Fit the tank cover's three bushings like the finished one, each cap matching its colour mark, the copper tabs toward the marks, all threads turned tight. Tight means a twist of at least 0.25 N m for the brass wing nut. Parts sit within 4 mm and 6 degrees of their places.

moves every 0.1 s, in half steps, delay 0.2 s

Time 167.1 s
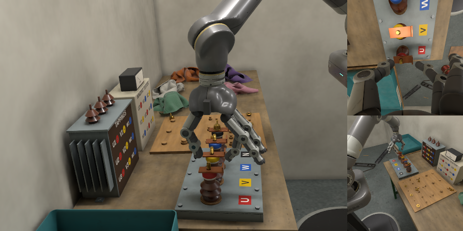C520 R514600450496600499595504469054t500460676i530617663m500537678r470618662e583491513

Rt500492502i500502498m500508502r500501499
Rt500475505m500525505
Rt500459502i500501499m500541502r500503497
Rt500455498i500501499m500542498r500505496
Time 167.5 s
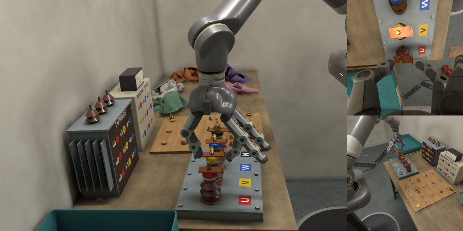C520 R514600450496600499595504469062t500456677i530623658m500542679r470620661e583491513

Rt500469495m500530495
hold
Rt500493497
hold
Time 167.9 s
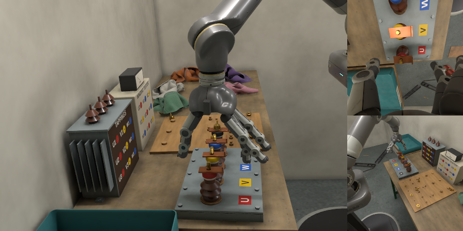C520 R514600450496600499595504469151t500412678i530624657m500587679r470623659e583491513

R500498503t500501499m500496500r500501499
R504490510500502500500t500511500m500488500
R509482519500506500500t500511500m500488500
R518484538499510499500t500511500m500489500r500502498
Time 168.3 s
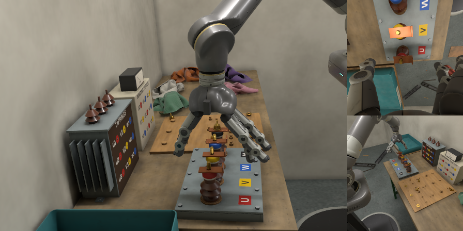C520 R514600450496600499595504469152t500410676i530624657m500587678r470623658e584490513

R527492559499514499500t500508499m500489499
R535496579500520497500t500507500m500489500
R539498589500522497500t500506500m500489500
R542500592500524497500t500506499m500488500
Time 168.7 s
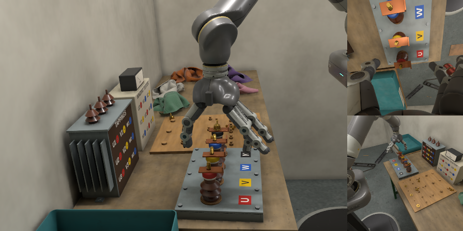C520 R519597460496600499592503461124t500423676i530624657m500571678r470622659e588481521

R544500595500524497500t500507499m500488500
R544498595501524499500t500508499m500488500
R543498594501524499500t500509500m500488500
R543502594500524497500t500509500m500488496
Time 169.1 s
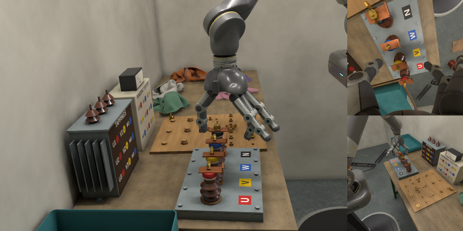C520 R528597482497600499583502444103t500431676i530624657m500557678r470622659e597470532

R543504597500524497500t500509500m500488491
R544512595500524497500t500510500m500487484
R544520592500524497500t500510500m500488486
R540530591502522496500t500510500m500489491e518486519
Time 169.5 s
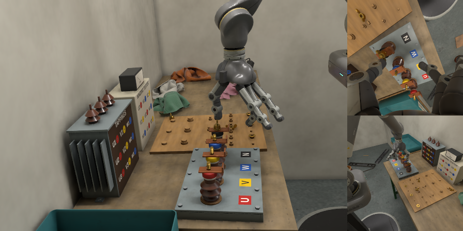C520 R538598503497600499571501429078t500440676i530624657m500542672r470622659e606463541

R537538588502522496500t500511494m500490497
R538544585501522499500t500512489m500494499
R539548584501520499500t500512485m500495499
R538550582501520499500t500513487
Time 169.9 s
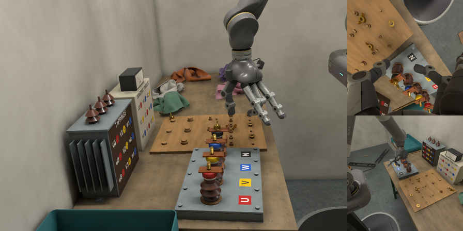C520 R547605523499600500557500418052t500453674i530624657m500528661r470622659e608461546

R534552575500520500500t500510491m500498500
R529550561500516500500t500508496
R521544546501510499500t500505499
R513534526501506499500t500505501
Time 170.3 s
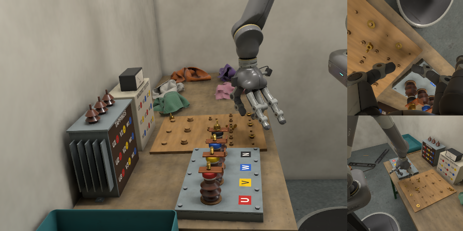C520 R555617541500600500544500410034t500467658i530624657m500525660r470622659e604463551

R505526512r500504497
R503516503
R500506500t500501500r500502498
hold
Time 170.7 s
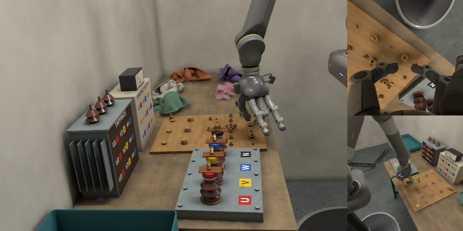C520 R557624546501600500540500408029t500472658i530624657m500524660r470624658e600466552

hold
R499510499
R499520499
R499530499
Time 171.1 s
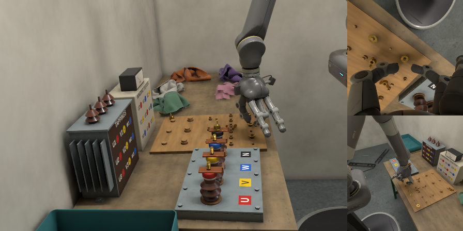C520 R557625546500600500540500409028t500473658i530624657m500524660r470625657e599467552

R500536500
R501534501
R500526500
R500518500
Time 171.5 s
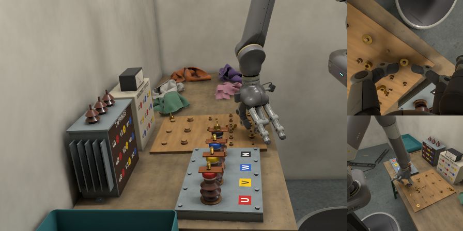C520 R557632545501600500540500409028t500473658i530624657m500524660r470625657e593471551

R500512500t500504500m500496500
R500506500m500495500
R500502500t500505500m500495500
Rt500504500m500495500
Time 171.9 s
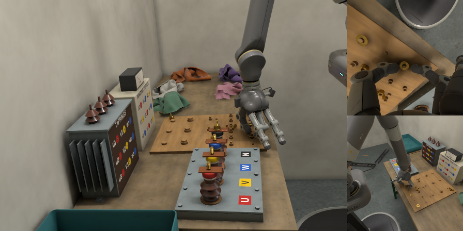C520 R557635545500600500540500409023t500475658i530624657m500522660r470625657e590473551

Rt500503500m500495500
Rt500503500m500495500
Rt500499499m500499499
Rt500502498i500498502m500495498r500498502
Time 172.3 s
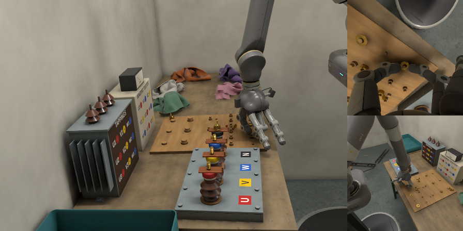C520 R557635545500600500540500409016t500478659i530624657m500517661r470625657e590473551

Rt500504497i500494505m500493496r500493506
Rt500505497i500493506m500492496
Ri500492506r500493506
R500498500t500506497i500492506r500492506
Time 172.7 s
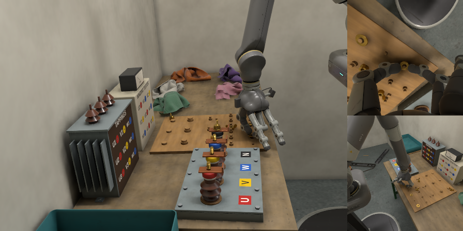C520 R557635545500600500540500409015t500478658i530620661m500517660r470620661e590473551

R500490500i500492506r500492506
R499476499500502500500i500492505r500492506
R495452491500508500500i500492505r500492505
R488432481500514500500i500492505
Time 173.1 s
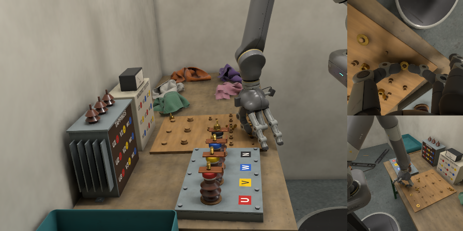C520 R557633545500600500540500408015t500478658i530611667m500517660r470612668e592472551

R477420467500524500500i500492505r500497502
R466418455499534499500i500492505r500496502e549468468
R460422445499540499500i500492504r500495502e540478463
R456428437499544499500r500497502
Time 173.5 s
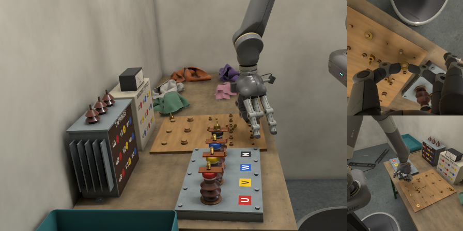C520 R552616539500600500523500403015t500478658i530601673m500517660r470606671e604463547

R453434437499546499500r500496502
R452440433500548497500i500498501r500496502
R448452429500552497500r500498501
R445466423500556500500r500498500
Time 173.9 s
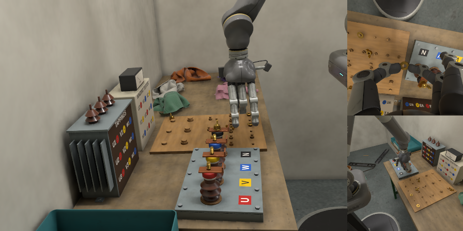C520 R542601524501600499487499401015t500478658i530596676m500517660r470599675e609461540

R442482420500558500500
R441494418499558499500
R442502420499558499500r500497501
R445506426500554500500
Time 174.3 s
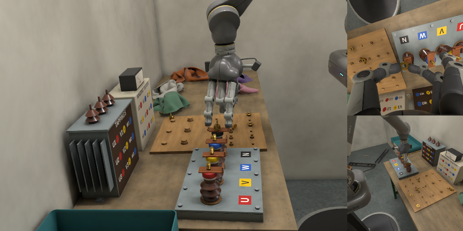C520 R529596506502600499445500417015t500478658i530595676m500517660r470597675e603466530

R457512439499544501500
R466518455499534501500
R480522475499520501500
R491522490499510501500
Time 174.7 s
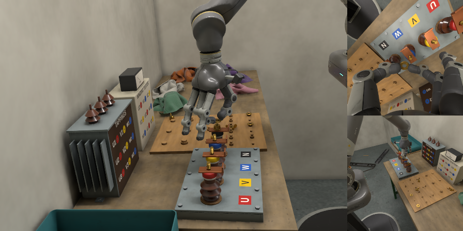C520 R519598492502600499419501441015t500478658i530595676m500517660r470595676e596474520

R497516497
R500508500
R500504500
hold
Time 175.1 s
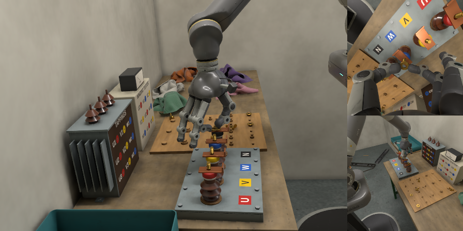C520 R518602490502600498417500445015t500478658i530595676m500517660r470595676e594477519

hold
hold
R503502500
R503506500503500500500
R501510499
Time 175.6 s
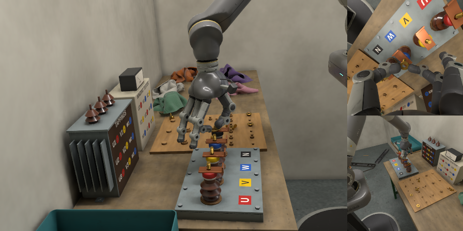C520 R518602490501600498417500445015t500478658i530595676m500517660r470595676e594477519

R500514500
R500518500
R500522500
R500524500
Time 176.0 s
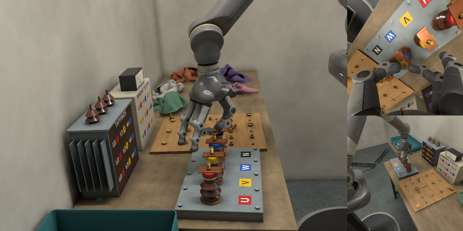C520 R518605490501600499417501445015t500478658i530595676m500517660r470595676e593478517

R500522500
R501516501
R501508501
R500504500
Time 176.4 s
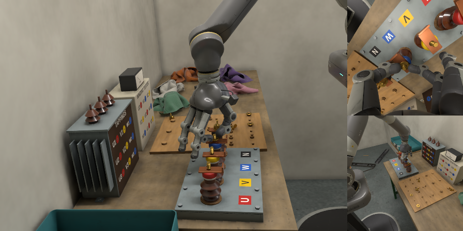C520 R518610490502600499417501445015t500478658i530595676m500517660r470595676e591480517

hold
hold
R500500500t500503499m500496498
R500498500t500501500m500499500
Rt500498500m500502500
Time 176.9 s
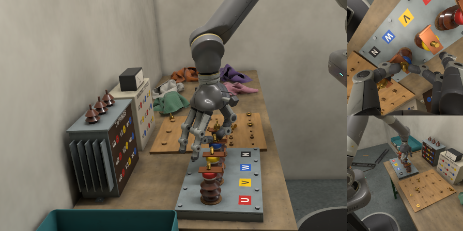C520 R518611490501600499417501445015t500478658i530595676m500517660r470595676e591480517

R500496500t500497500m500503500
R500486500t500495500m500505500
R500474503t500497500i500514492m500505500r500514493
R507460513501504499500i500519489r500517491
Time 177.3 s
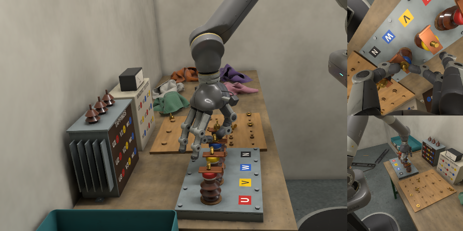C520 R518609490501600499417501445020t500476658i530595676m500519660r470595676e591480517

R512452527501510499500t500499500i500520488m500504500r500520488
R519466545500518500500i500517488r500516489
R527484565500524500500t500499500i500512491r500513490e528470518
R534496581501530499500
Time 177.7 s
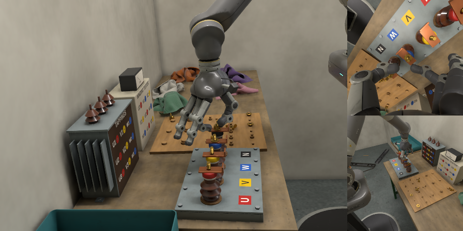C520 R521601496501600499413501451027t500474658i530616664m500524660r470615664e596474520

R539498589501536499500i500504496r500505496
R541498595500538500500
R541498595500536500500
R541500595501536499500
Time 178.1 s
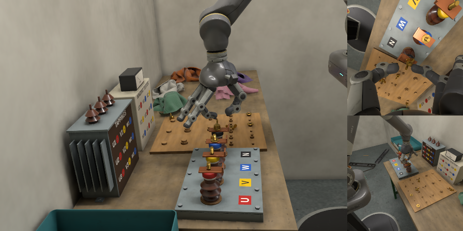C520 R529600515501600499403501476028t500474658i530623658m500525660r470625657e603467527

R540500594501536499500
R540500594501536499500
R541500595501536499500
R541500595503536500500
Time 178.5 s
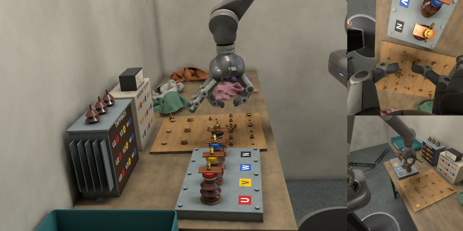C520 R538600537501600499400501504028t500474658i530624657m500525660r470625657e608462534

R541500595503536500500
R540504596500536500500
R540510594500536500500
R540518594501536499500
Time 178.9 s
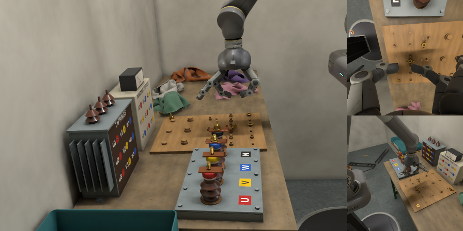C520 R547600558500600499405500532028t500473658i530624657m500525660r470625657e612459541

R540526594501536499500
R539536592503536500500e474514522
R539544589503534500500
R538548585500532500500
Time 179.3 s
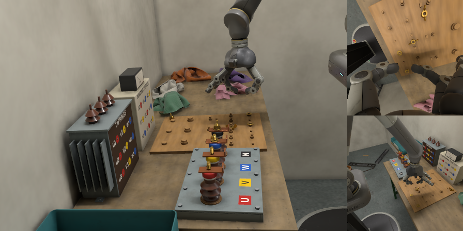C520 R556606579500600500418501557028t500473658i530624657m500525660r470625657e609460547

R534550581500530500500
R528550566501526501500
R522546548501520501500
R513536529503510500500
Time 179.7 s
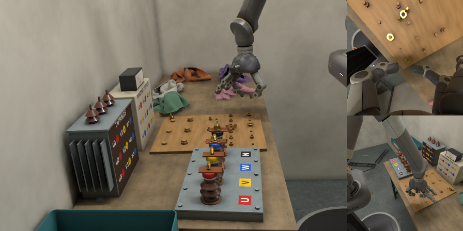C520 R563617597500600499433501575028t500473658i530624657m500525660r470625657e600466556

R504526513503504500500
R500516503
R500506500
hold
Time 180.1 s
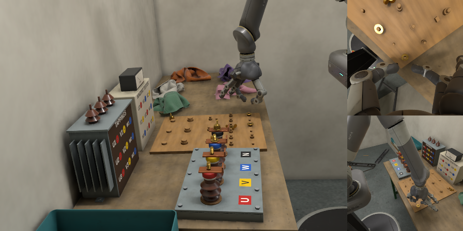C520 R565624601500600500438500578028t500473658i530624657m500525660r470625657e596470560

hold
hold
R499512499
R497524500
R497532500
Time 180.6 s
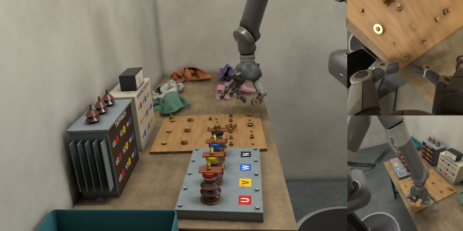C520 R565625601500600501438500578028t500473658i530624657m500525660r470625657e595470561

R497536500499500501500
R500534500
R501526501
R501518499
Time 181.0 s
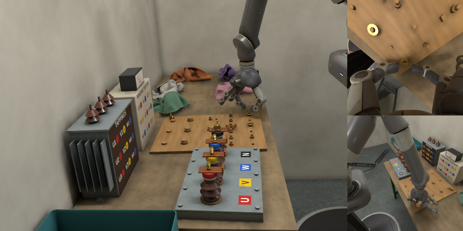C520 R564633601500600500437500578028t500473658i530624657m500525660r470625657e591475565

R500510497t500504500m500495500
R500506500t500505500
Rm500495500
R500502500t500504500m500495500
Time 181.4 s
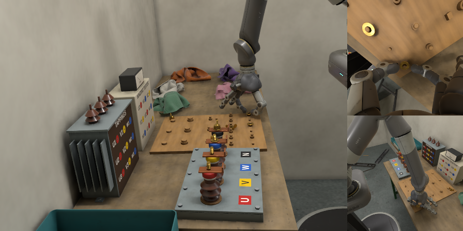C520 R564635601500600500437500578022t500476658i530624657m500522660r470625657e589477567

Rt500503500m500495500
Rt500499500m500499500
R500500500t500500498i500499501m500497498
Rt500501498i500497503m500495497r500497503
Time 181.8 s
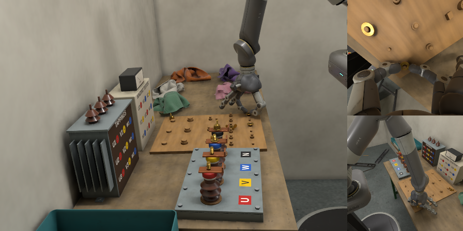C520 R564636601500600500437500578017t500478659i530624657m500519661r470625657e589477567

Rt500502498i500495504r500494505
Rt500504498i500493506m500494498r500492506
Ri500492506r500492506
R500498500t500505498i500492506m500493497r500492506
